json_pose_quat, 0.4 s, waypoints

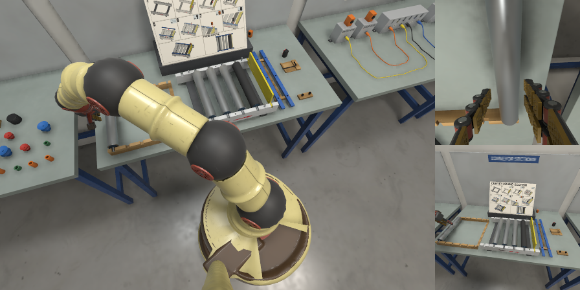R 787 220 100, 39 -15 -91, 37 93 0, 52. Base. Camera 29 156 901, 34 -28 -90, -62 -78 1
{"arm": {"position": [0.787, 0.220, 0.100], "rotation": [0.211, 0.182, 0.960, -0.040], "gripper": 0.052}, "base": [0.000, 0.000, 0.000]}

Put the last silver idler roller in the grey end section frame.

{"arm": {"position": [0.787, 0.220, 0.046]}}
